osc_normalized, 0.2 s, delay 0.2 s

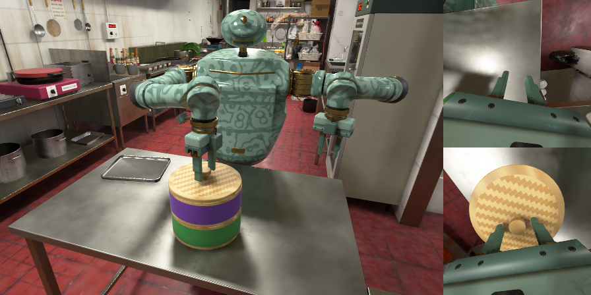R 569 -70 193, 0 1 -100, -93 38 1, 58. L 386 300 187, -1 0 -100, 49 87 -1, 36. Base. Camera 1191 44 554, -90 -10 -42, -12 99 1

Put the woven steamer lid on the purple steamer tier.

[-0.008, -0.010, 0.108, 0.000, 0.000, 0.000, -0.06, 0.000, 0.000, 0.000, 0.000, 0.000, 0.000, 0.35, 0.000, 0.000, 0.000]
